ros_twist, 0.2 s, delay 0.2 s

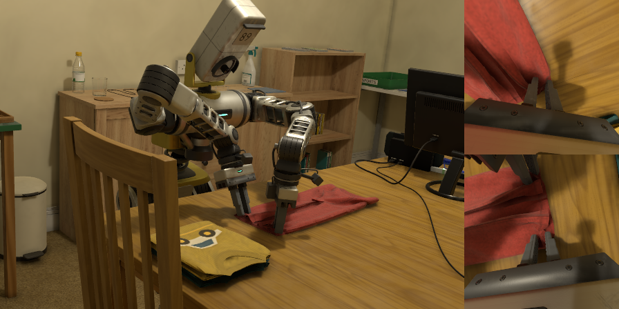R 360 -112 769, 44 1 -90, 2 -100 -1, 15. L 490 -113 767, -4 -4 -100, 76 -65 0, 15. Base. Camera 1355 -1162 1302, -69 68 -25, 69 72 8

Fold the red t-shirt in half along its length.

right_twist: {linear: {x: 0.000, y: 0.011, z: 0.000}, angular: {x: 0.00, y: -0.01, z: 0.00}}
right_gripper: {position: 0.006}
left_twist: {linear: {x: -0.011, y: 0.009, z: -0.003}, angular: {x: 0.03, y: 0.01, z: 0.00}}
left_gripper: {position: 0.007}
cmd_vel: {linear: {x: 0.000, y: 0.000}, angular: {z: 0.00}}
